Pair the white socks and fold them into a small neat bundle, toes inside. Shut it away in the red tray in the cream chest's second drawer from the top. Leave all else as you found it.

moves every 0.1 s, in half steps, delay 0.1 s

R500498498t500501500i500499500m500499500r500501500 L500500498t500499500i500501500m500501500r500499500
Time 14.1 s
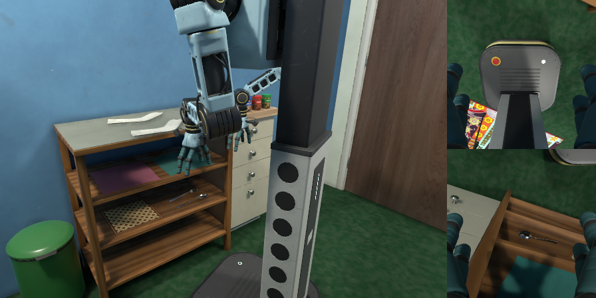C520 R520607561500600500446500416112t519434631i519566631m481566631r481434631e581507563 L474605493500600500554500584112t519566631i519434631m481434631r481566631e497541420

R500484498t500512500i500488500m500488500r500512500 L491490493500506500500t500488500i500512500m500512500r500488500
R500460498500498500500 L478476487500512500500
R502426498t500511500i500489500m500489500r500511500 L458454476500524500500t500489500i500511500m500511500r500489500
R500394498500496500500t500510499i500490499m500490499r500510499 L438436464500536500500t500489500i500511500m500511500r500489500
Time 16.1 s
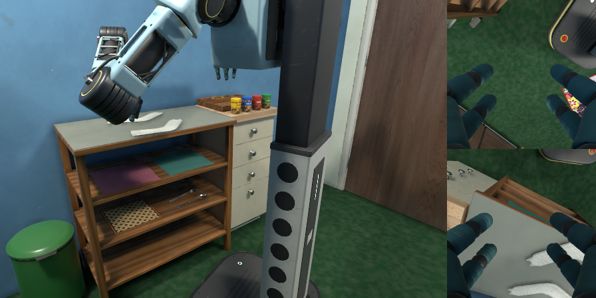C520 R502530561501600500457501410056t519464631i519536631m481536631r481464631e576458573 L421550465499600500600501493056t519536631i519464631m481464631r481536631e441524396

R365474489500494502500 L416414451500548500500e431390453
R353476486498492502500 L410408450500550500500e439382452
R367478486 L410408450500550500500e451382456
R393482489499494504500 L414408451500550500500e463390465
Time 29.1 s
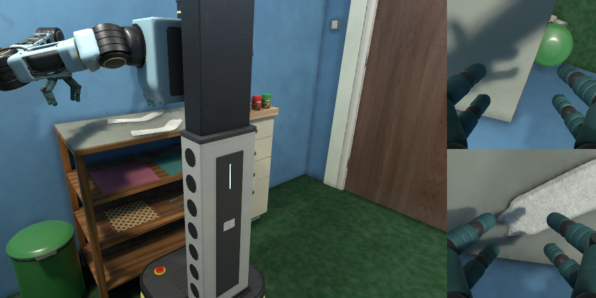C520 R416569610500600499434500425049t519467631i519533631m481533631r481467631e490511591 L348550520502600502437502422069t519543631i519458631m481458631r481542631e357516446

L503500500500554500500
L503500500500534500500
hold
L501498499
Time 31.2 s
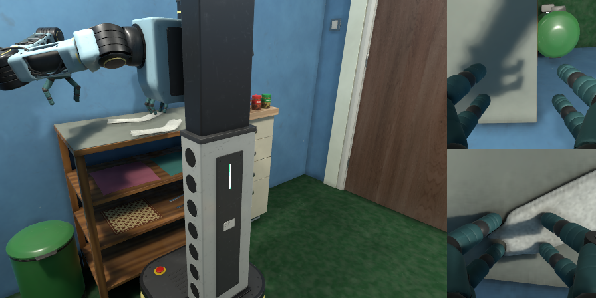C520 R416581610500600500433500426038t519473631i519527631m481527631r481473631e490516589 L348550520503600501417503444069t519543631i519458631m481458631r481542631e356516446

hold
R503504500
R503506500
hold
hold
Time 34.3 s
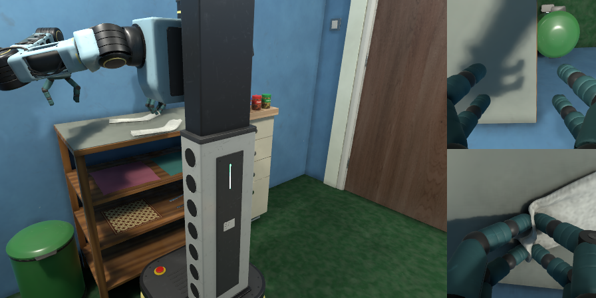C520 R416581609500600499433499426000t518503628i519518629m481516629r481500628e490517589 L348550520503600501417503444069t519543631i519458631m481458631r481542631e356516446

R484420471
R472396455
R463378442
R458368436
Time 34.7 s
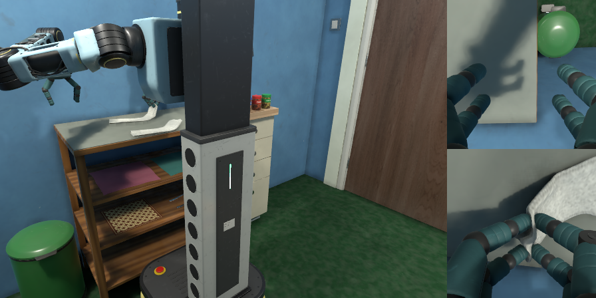C520 R413569605500600500433500426000t518503628i519518629m481516629r481500628e489512590 L348550520502600501417503444069t519543631i519458631m481458631r481542631e356516446

R455362433499498499500e450436481
R454362431500496500500
R452362430500494500500
R452364427500494500500
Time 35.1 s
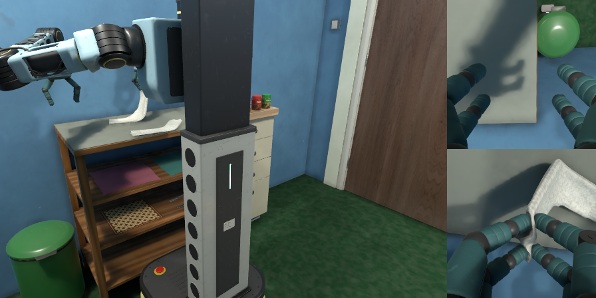C520 R405547594500600500434500425000t518503628i519518629m481516629r481500628e482503588 L348550520503600501417503444069t519543631i519458631m481458631r481542631e356516446

R453366424500494500500
R461374416500492500500
R475390404500492500500e457434453
R492408393500490500500e478436464
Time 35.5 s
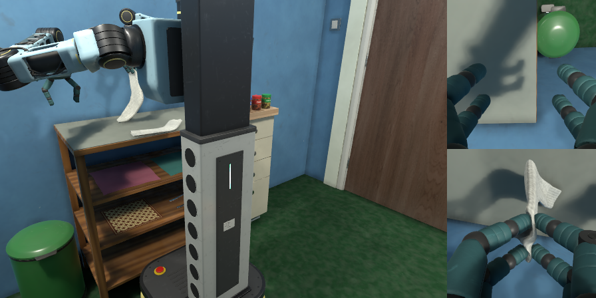C520 R397526582500600500437500423000t518503628i519518629m481516629r481500628e473492581 L348550520503600501417503444069t519543631i519458631m481458631r481542631e356516446

R511428384500490500500e494436476
R524444378500488500500e506440483
R531456374499488499500e506446483
R534466374499490499500e504456483
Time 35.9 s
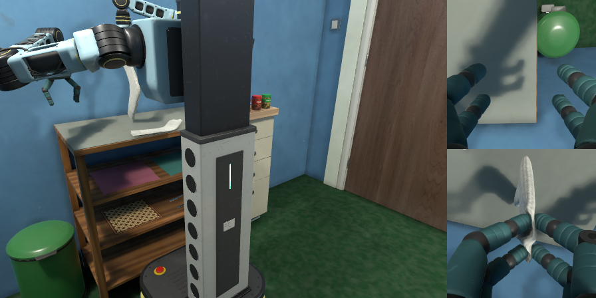C520 R398514563499600501442501419000t518503628i519518629m481516629r481500628e471482576 L348550520503600501417503444069t519543631i519458631m481458631r481542631e356516446

R535474376497490500500e498468483
R535480381497490500500
R533488391497490500500
R532492398497492500500
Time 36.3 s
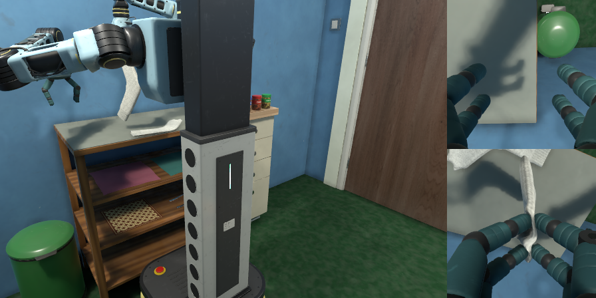C520 R403509544500600501446501416000t519503628i519518629m481516629r481500628e471475573 L348550520503600501417503444069t519543631i519458631m481458631r481542631e356516446

R529498401499494499500
R527502402499494499500
R529504404499494499500e480490472
R527506408497494500500e483488472
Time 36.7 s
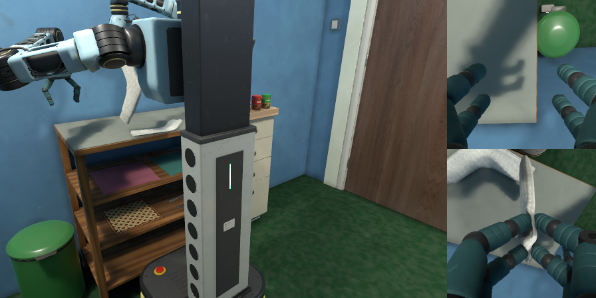C520 R407509528500600501449501414000t519503628i519518629m481516629r481500628e469474570 L348550520503600501417503444069t519543631i519458631m481458631r481542631e356516446

R525504418497494500500e484490474
R520504436
R513502461500496500500
hold
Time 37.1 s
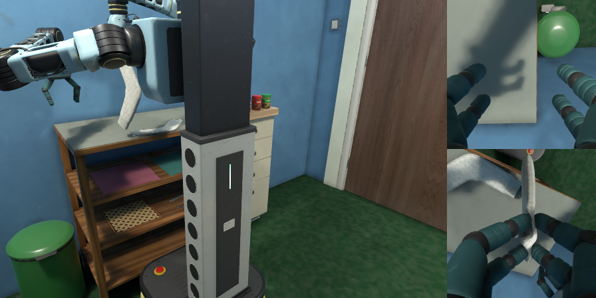C520 R411510515500600500452500412000t519503628i519518629m481516629r481500628e466472566 L348550520503600501417503444069t519543631i519458631m481458631r481542631e356516446

hold
hold
hold
Rr500534469
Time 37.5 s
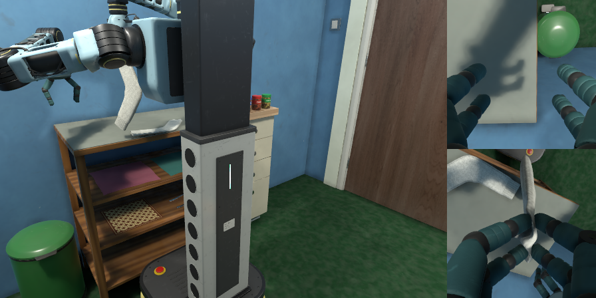C520 R411510514500600500453500412000t519503628i519518629m481516629r481500628e466472565 L348550520503600501417503444069t519543631i519458631m481458631r481542631e356516447

hold
hold
hold
hold
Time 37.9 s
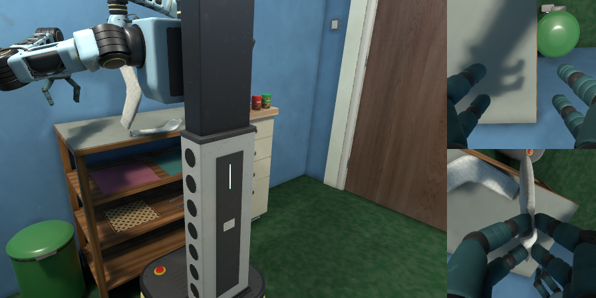C520 R411510514500600500453500412000t519503628i519518629m481516629r481500628e466472565 L348550520503600501417503444069t519543631i519458631m481458631r481542631e356516446

hold
hold
R510514508
R513532518
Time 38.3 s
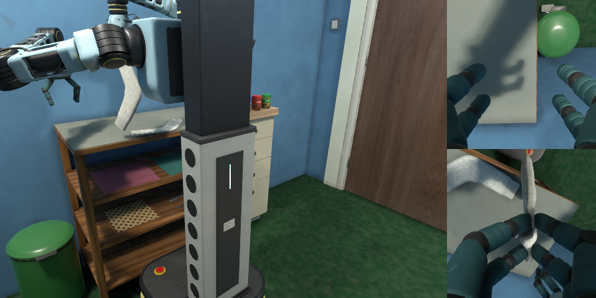C520 R411510514500600500453500412000t519503628i519518629m481516629r481500628e466472565 L348550520503600501417503444069t519543631i519458631m481458631r481542631e356516446

R523556534
R529572547
R537582558
R541586566
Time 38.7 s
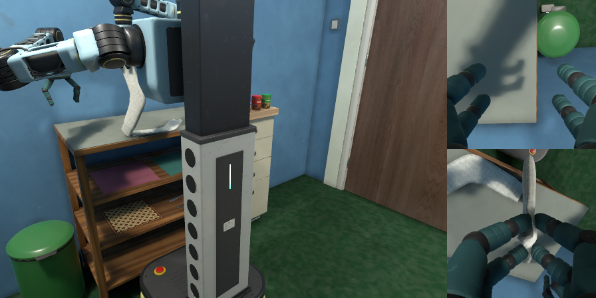C520 R414519519500600500453500412000t519503628i519518629m481516629r481500628e468476570 L348550520503600501417503444069t519543631i519458631m481458631r481542631e356516446

R543588571
R545588573e558544561
R546588574e563542557
R548586573e567540553
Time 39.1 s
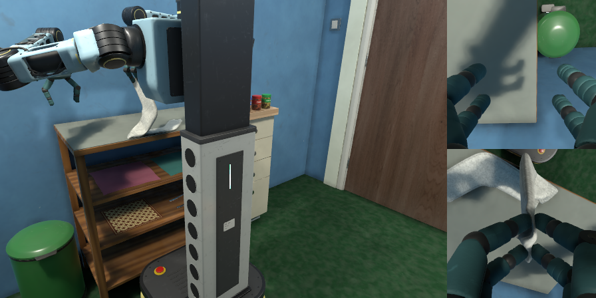C520 R420533531500600500453500412000t519503628i519518629m481516629r481500628e476483581 L348550520503600501417503444069t519543631i519458631m481458631r481542631e356516446

R548584573
R549584574
R547582576
R549582577500500500500
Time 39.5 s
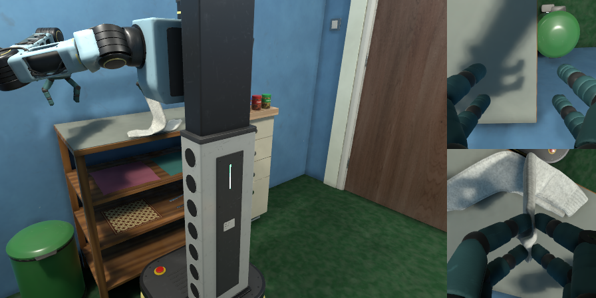C520 R427547543500600500453500412000t519503628i519518629m481516629r481500628e487490589 L348550520503600501417503444069t519543631i519458631m481458631r481542631e356516446

R549580580
R550580579
R550580579
R550578579e572530513
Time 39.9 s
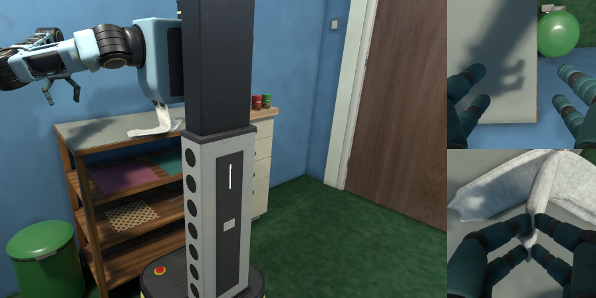C520 R435560556500600499453499412000t519503628i519518629m481516629r481500628e499497594 L348550520503600501417503444069t519543631i519458631m481458631r481542631e356516446

R547578576e568524509
R545576570
R537564558
R528550542
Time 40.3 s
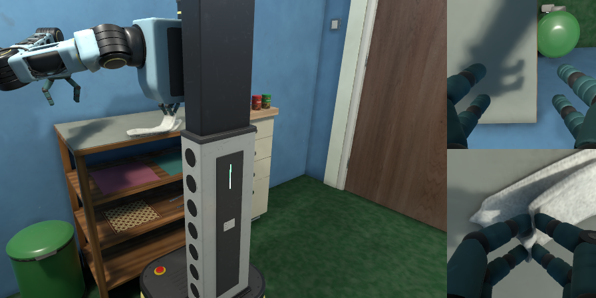C520 R442573568500600499453499412000t519503628i519518629m481516629r481500628e510502596 L348550520503600501417503444069t519543631i519458631m481458631r481542631e356516446

R517530525
hold
hold
hold
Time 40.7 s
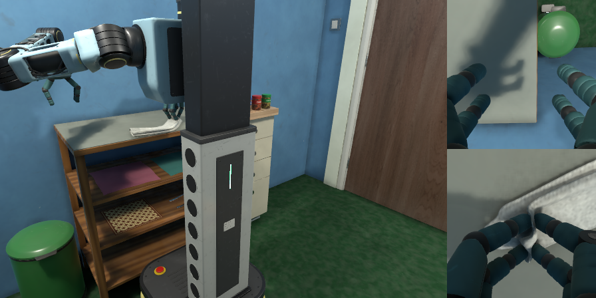C520 R444578573500600500453500412000t519503628i519518629m481516629r481500628e515504596 L348550520503600501417503444069t519543631i519458631m481458631r481542631e356516446

R503500500
hold
R503492494
R501476486
R500462473500494500500
R499454460499482501500
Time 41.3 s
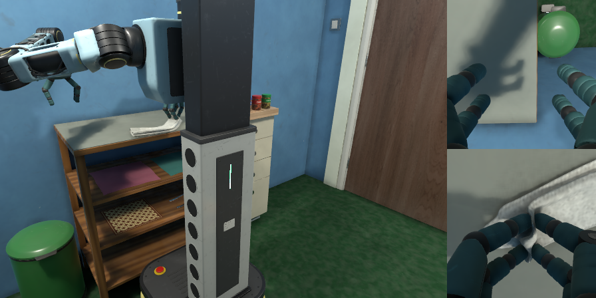C520 R444577572500600500453500412000t519503628i519518629m481516629r481500628e515504596 L348550520502600501417503444069t519543631i519458631m481458631r481542631e356516446

R497454449496468504500
R496462439493454504500
R495472435491448505500
R495484432491448505500
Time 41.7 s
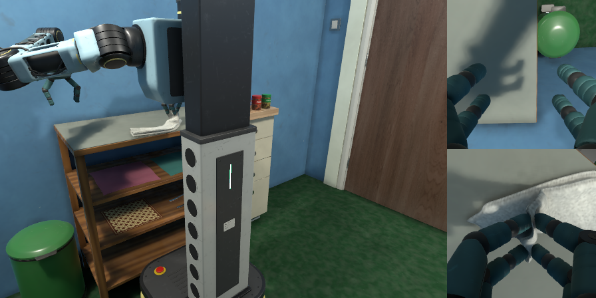C520 R444570563498600498469497405000t519503628i519518629m481516629r481500627e513502596 L348550520502600501417503444069t519543631i519458631m481458631r481542631e356516446

R492496432491452505500
R490506430494456505500
R490518436494464505500e461506495
R493526444496472504500e462512494
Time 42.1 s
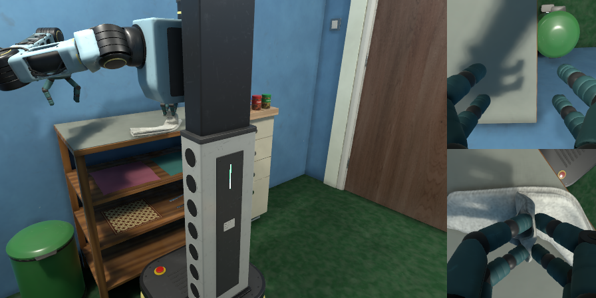C520 R442569552497600493496493400000t519503628i519518629m481516629r481500627e509502596 L348550520502600501417503444069t519543631i519458631m481458631r481542631e356516446

R493532457497480503500
R494536470
R497532481 L503498500
hold
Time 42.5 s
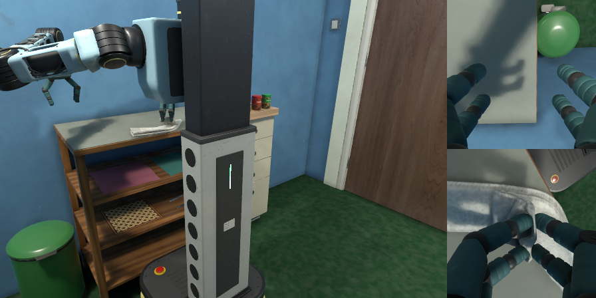C520 R441574546497600491506491401000t519503628i519518629m481516629r481500627e503505595 L348550520502600501417503444069t519543631i519458631m481458631r481542631e356516446

hold
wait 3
R501500499t500519485i500463477m500465477r500530475 Lt500499500i500501500m500501500r500499500
Rt500498497i500482492m500484492r500507493
Rt500472503i500508501m500510501r500476503
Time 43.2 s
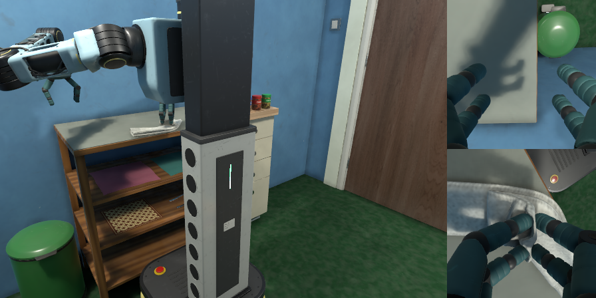C520 R440576545497600491507491401000t519503628i519518629m481516629r481500627e502506595 L348550520503600501417503444069t519543631i519458631m481458631r481542631e356516446

Rt500467504i500519502m500520502r500464504
Rt500463503i500525503m500525503r500461503
Rt500480500i500516501m500516501r500477501
Rt500492499i500506500m500506500r500491499
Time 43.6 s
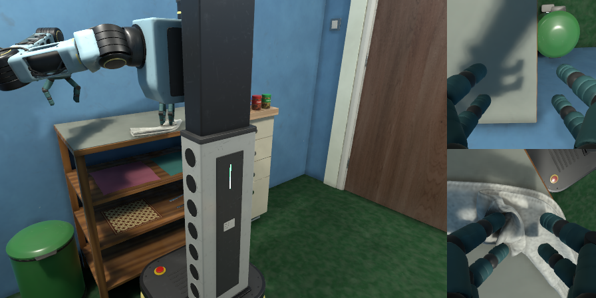C520 R440576545497600491507491401043t519471631i519530631m481530631r481472631e502506595 L348550520503600501417503444068t519542631i519458631m481458631r481542631e356516446

Rr500499500
R501500499t500501500
hold
R500500494
R498498489r500501500
R495498480497500500500
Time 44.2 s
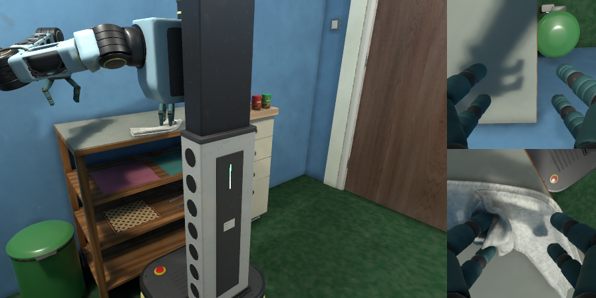C520 R440576545497600491507491401056t519464631i519536631m481536631r481463631e502506595 L348550520503600501417503444068t519542631i519458631m481458631r481542631e356516446

R493498471496500501500
R490500468493500504500
R490500466493500504500
R490500466490500504500
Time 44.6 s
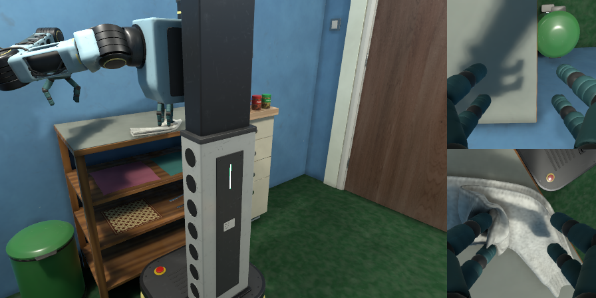C520 R439576541496599489507489401056t519464631i519536631m481536631r481464631e499507594 L348550520503600501417503444068t519542631i519458631m481458631r481542631e356516446

R489498464491500502500
R489498464491500502500 L516502499
R489500464493500504500 L538506500e500498494
R491488470493500504500 L571514500
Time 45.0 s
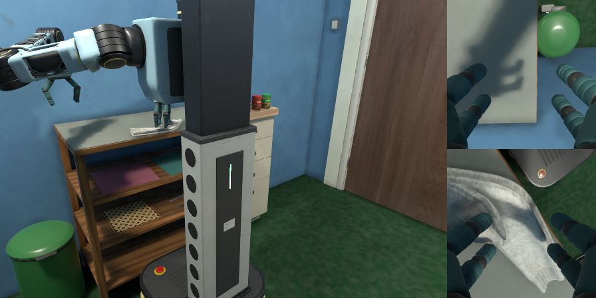C520 R437576535495599484507485401056t519464631i519536631m481536631r481464631e496509593 L348550520502600501417503444068t519542631i519458631m481458631r481542631e356516446

R494468478 L603522503
R502450496499504501500 L629528505
R506444516503512500500 L643532505
R514454545507524496500 L649532503501500499500
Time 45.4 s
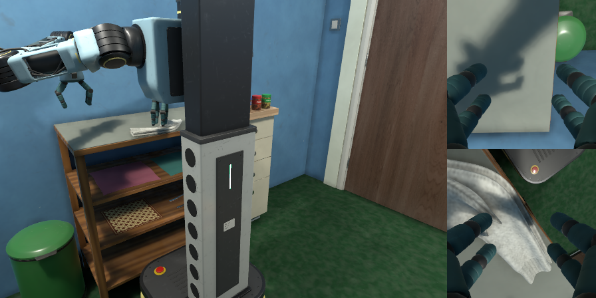C520 R435572531493598482507482402056t519464631i519536631m481536631r481464631e495508593 L362553521502600501417502444068t519542631i519458631m481458631r481542631e357517446

R519468575510534493500 L651534503
R525484599512540492500e563472516 L651534503
R527492610513544491500 L653536504e508530563
R530496616512544489500 L647544504e512528570
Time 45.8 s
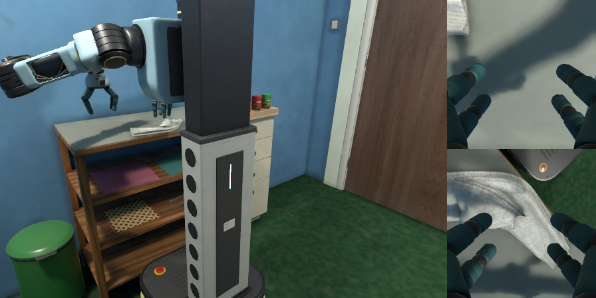C520 R437567541493599487491487401056t519464631i519536631m481536631r481464631e501504595 L385559521502600501417502444068t519542631i519458631m481458631r481542631e358523452

R530498616513544488500 L639556504
R529504615513542491500 L620562501
R529518612513540491500 L598558500
R524530597510532493500 L567542499
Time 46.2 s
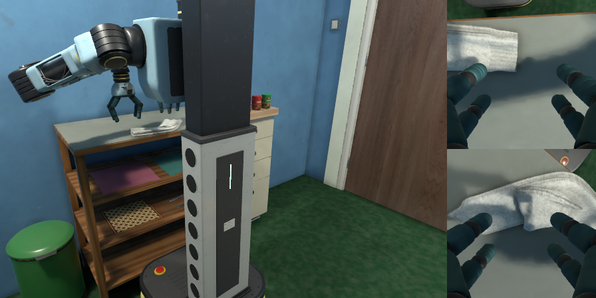C520 R442566560497600495466494406056t519464631i519536631m481536631r481464631e512501596 L407567522502600501417502444068t519542631i519458631m481458631r481542631e361528463

R521542576 L538524500
R513538550504510496500
R507526526
hold
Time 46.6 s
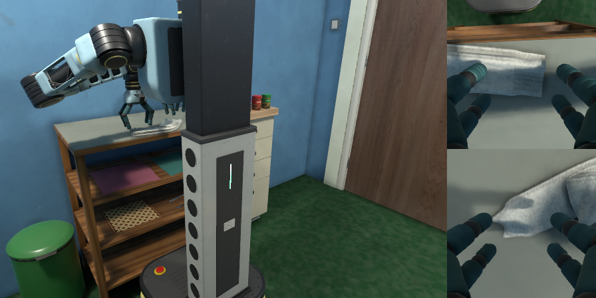C520 R445572574500600499454499411056t519464631i519536631m481536631r481464631e517503596 L416573523502600501417503444068t519542631i519458631m481458631r481542631e363533467

L500500497
hold
hold
hold
hold
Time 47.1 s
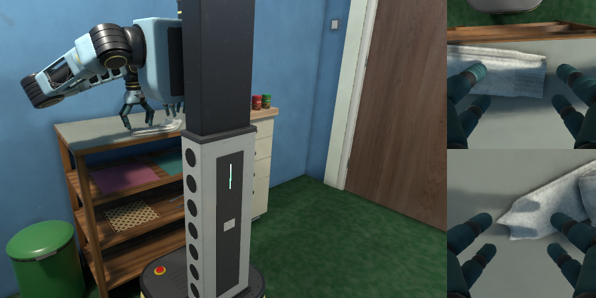C520 R446574576500600500453500412056t519464631i519536631m481536631r481464631e517503596 L416573523502600502417503444068t519542631i519458631m481458631r481542631e363533467

R500498497 L499500499
hold
hold
R499498499
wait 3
R501510499t500505500i500495500m500495500r500505500 L499510499t500495500i500505500m500505500r500495500
R500520497 L497520500
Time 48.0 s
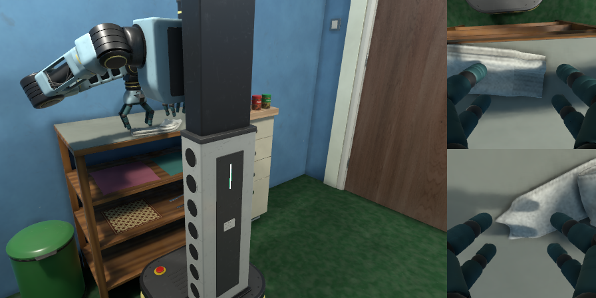C520 R445573576500600500453500412056t519464631i519536631m481536631r481464631e517503596 L416573523502600502417503444068t519542631i519458631m481458631r481542631e363533467

R500532497t500505500i500495500m500495500r500505500 L494530500t500495500i500505500m500505500r500495500
R500536497t500505500i500495500m500495500r500505500 L494536500t500495500i500505500m500505500r500495500
R501536499t500505500i500495500m500495500r500505500 L494536500t500495500i500505500m500505500r500495500
R501532499t500505500i500495500m500495500r500505500 L497532500t500495500i500505500m500505500r500495500
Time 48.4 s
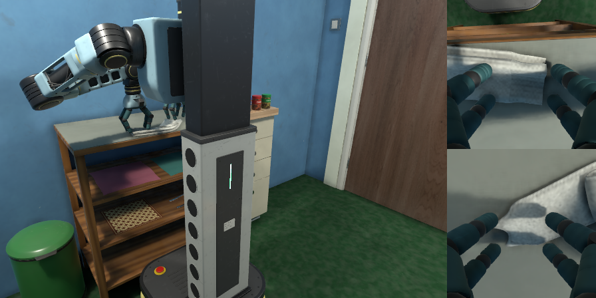C520 R445578576500600500453500412044t519470631i519530631m481531631r481470631e516505596 L415578523502600501417503444055t519535631i519464631m481464631r481536631e364534465

R503522497t500504500i500495500m500495500r500505500 L500522500t500495500i500505500m500505500r500495500
Rt500504500i500495500m500495500r500505500 L504510502t500495500i500505500m500505500r500495500
Rt500504500m500495500r500505500 L506504503t500495500i500505500m500505500r500495500
Rt500504500i500496500m500495500r500505500 L507504505t500495500r500495500
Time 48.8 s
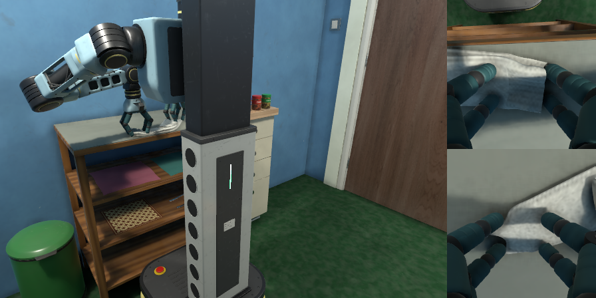C520 R445581575500600500453500412035t519476631i519527631m481526631r481475631e516507596 L415581523503600502417503444045t519529631i519468631m481468631r481531631e364535464

Rt500504500i500496500m500495500r500505500 L507504505t500495500i500505500m500505500r500495500
Rt500504500i500495500m500495500r500504500 L507504505t500495500i500505500m500505500r500494500
Rt500504500m500495500r500504500 L507504505t500495500m500505500
Rt500504500i500500501m500497500r500504500 L507504505t500495500i500499500m500499500r500494500
